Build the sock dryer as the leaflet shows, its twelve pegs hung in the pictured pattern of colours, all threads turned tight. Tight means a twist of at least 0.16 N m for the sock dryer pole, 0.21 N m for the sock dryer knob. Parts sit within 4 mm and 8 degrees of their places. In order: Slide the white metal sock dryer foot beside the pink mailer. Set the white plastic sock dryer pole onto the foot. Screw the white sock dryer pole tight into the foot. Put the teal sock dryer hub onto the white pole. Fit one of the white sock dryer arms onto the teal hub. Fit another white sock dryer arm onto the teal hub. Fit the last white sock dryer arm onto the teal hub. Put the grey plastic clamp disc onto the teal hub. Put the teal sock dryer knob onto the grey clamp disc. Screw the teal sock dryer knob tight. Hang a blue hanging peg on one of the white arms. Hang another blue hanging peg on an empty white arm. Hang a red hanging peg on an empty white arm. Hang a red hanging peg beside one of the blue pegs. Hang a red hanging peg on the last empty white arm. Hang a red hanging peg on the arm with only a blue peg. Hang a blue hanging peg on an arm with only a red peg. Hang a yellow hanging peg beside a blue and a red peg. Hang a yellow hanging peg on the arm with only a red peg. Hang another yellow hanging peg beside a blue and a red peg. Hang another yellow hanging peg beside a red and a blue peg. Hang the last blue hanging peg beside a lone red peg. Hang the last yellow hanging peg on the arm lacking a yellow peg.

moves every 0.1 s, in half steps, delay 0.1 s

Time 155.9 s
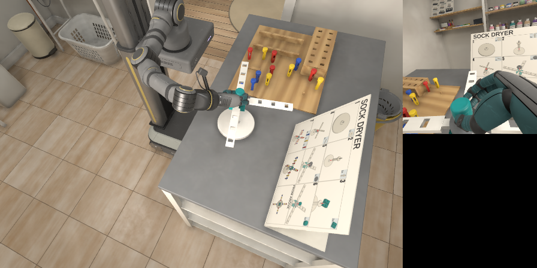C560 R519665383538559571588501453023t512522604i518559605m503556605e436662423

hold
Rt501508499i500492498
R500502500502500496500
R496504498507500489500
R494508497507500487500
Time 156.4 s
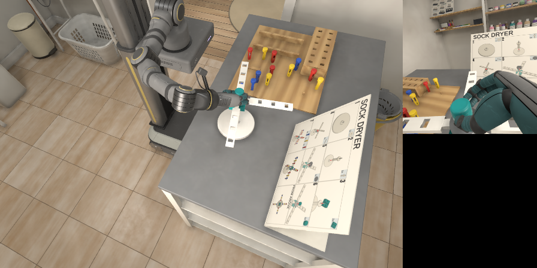C560 R519665383538559572588500453025t511520604i518558605m504556605e436662423

R496512498e494508503
R500512500503500494500e492500503
Rt502507499i500494499m499500500
Rt502505499i500495499
hold
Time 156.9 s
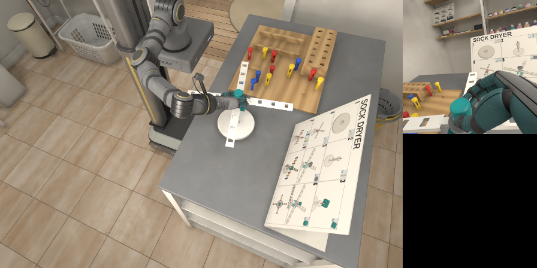C560 R518667383542554574588496453025t511520605i518558605m504556605e435664424

Rt503505499
hold
Ri499495499
R500502500
R500506500t502504499i500496499
Rt501501500i500499500
Rt500499500i500501500m500501500
Rt499498500i500501500m500502500
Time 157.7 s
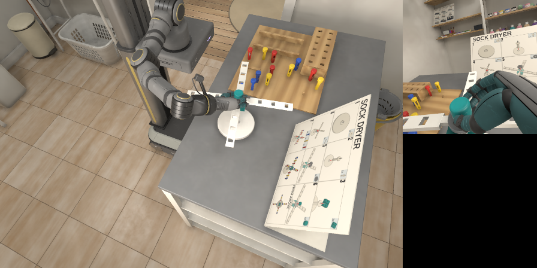C560 R518668383542553574588496453026t513520604i518559605m503557605e435664424

Rt499497500i500502500m500503500
Rt499497500i500502500m500503500
Rt500494500i500505500m500507500
Rt500494500i500506500m500508500
hold
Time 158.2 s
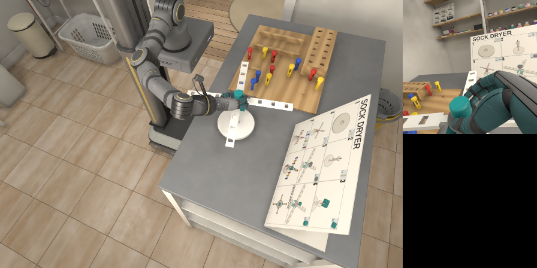C560 R518668383542553574588496453035t512515605i518564605m503562605e435664424

hold
Rt501499500
hold
R502500500498500502500
R504498502485500509500
R504496504472500515500
R505494507462500523500
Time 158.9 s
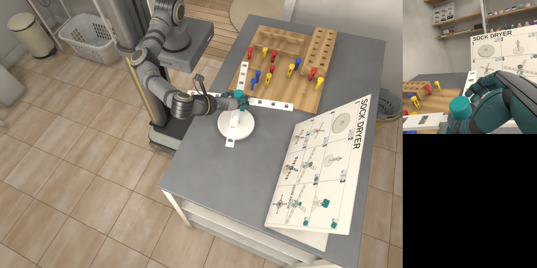C560 R518668383541555573588496453043t513512605i518567605m503567605e435663424

R505494507458500524500
R507494507458500524500e484464502
R505496507458500524500e484466504
R505496509457500526500
R505496509455500526500
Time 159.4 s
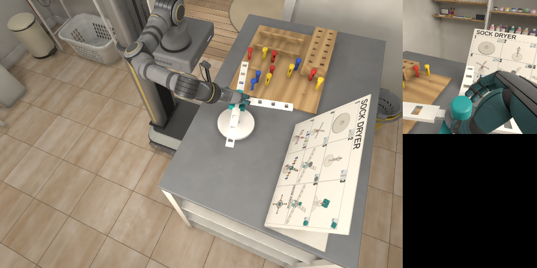C560 R519668383530579553589497454043t513512605i518567605m503567605e431656424

R507496509455500526500
R507496509456500524500
R507496509458500524500e493460505
R507496509458500524500
R507498509458500524500
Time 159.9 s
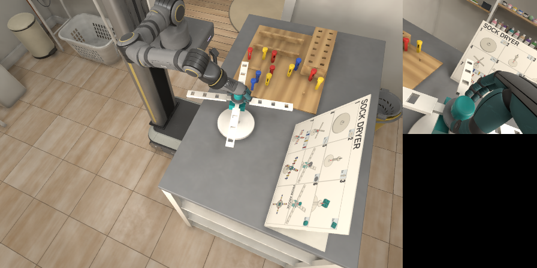C560 R519668384514596525589499454043t513512605i518567605m503567605e428647426

R507498509458496524500
R505500507468478515500
R504498502483454508500
R502500500494420501500e534540477
R500500498500396500500
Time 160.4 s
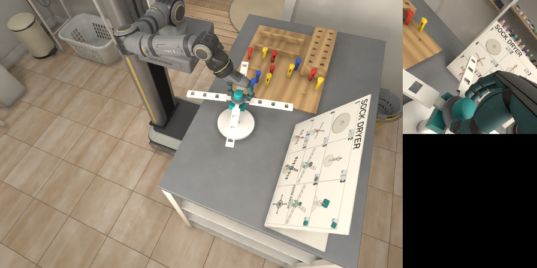C560 R520668385500600500593500464043t513512605i518567605m503567605e428641427

R502502500500394500500
R502500500500412500500
R502500502500444500500
R502500502500472500500
hold
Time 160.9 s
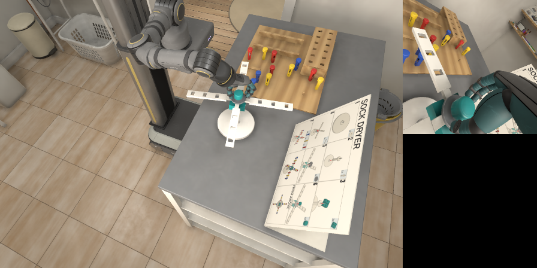C560 R520668384500600500597500526043t513512605i518567605m503567605e439647422

hold
hold
hold
Re493474505
Re489442511
R500498500e488414519
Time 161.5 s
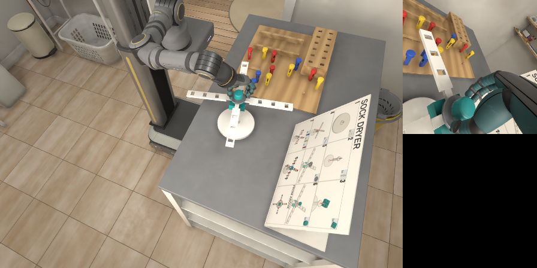C560 R520668385500600500595500530043t513512605i518567605m503567605e440646422

Re496402526
Re505400531
Re515404534
Re525412534
Re533418535
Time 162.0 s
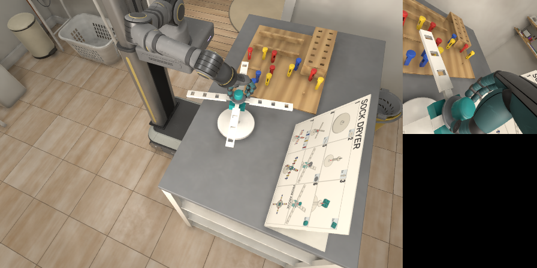C560 R520668385500600500595500530043t513512605i518567605m503567605e439627427

Re541426536
Re549432535
Re553440535
R500498498e557448534
Re559454534
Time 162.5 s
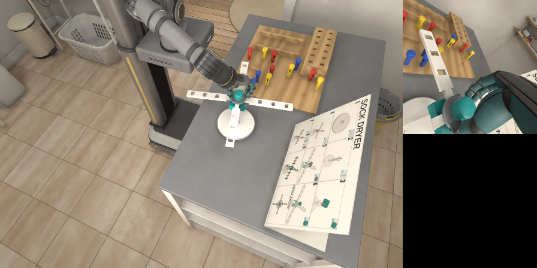C560 R520668385500600500595500530043t513512605i518567605m503567605e447612434

Re559462532
Re559468530
R500498500e550478525
Re533488515
R500498500
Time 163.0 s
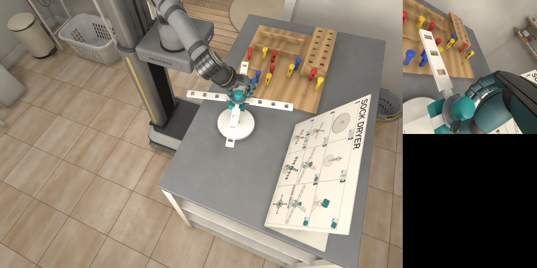C560 R520668385500600500595500530043t513512605i518567605m503567605e459604440

hold
hold
hold
Rt500505500i500495500m500495500
hold
Rt500505500i500495500m500495500
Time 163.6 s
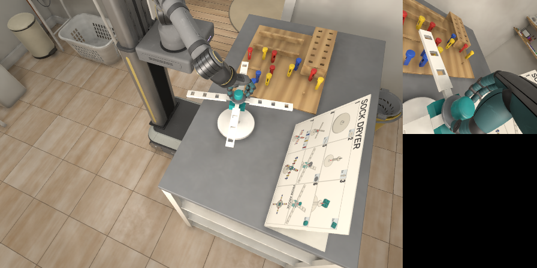C560 R520668385500600500595500530039t513513605i518565605m503565605e461604441

Rt500505500i500495500m500495500
Rt500504500i500495500m500495500
Rt500504500i500495500m500495500
Rt500499500i500495500m500495500
Ri500499500m500495500
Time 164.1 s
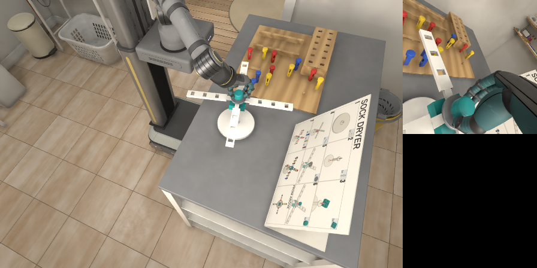C560 R520668385500600500595500530027t513518605i518558606m503557605e461604441

Rm500495500
Rm500495500
Rt500505499i500496499m500500499
Rt501509499i500494499m500499499
R500500500500510500500
R500500500500530500500t501509499i499494499m500497499
R500500500500562500500t501510498i499493498
R500500500500596500500
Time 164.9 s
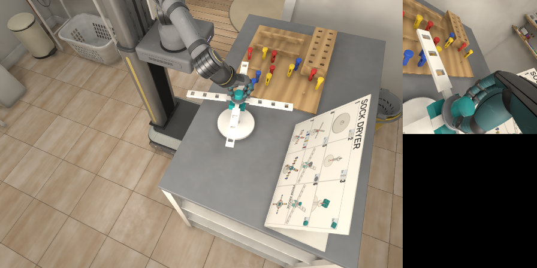C560 R520668385500600500597500525025t512518605i518556606m503554605e461603443

R500498500500620500500
R500498500500634500500
R500500500498632500500t502512498i500492498m500497499
R502500500498622500500t503513497m501496499
R502498502498610500500i499491498
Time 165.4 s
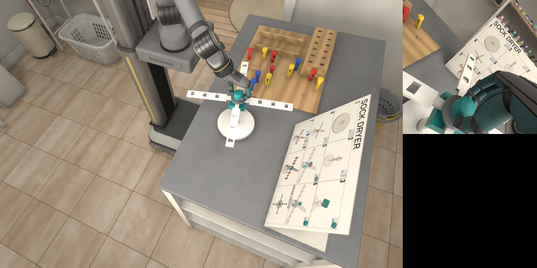C560 R520668384499600501586501448024t512518604i518556605m503554605e463592460

R504498502498602498500t503513497e545492550
R506498503498600498500m500495498
R506498501498602500500i500490497
R506498501498612502500
R504498498498624502500
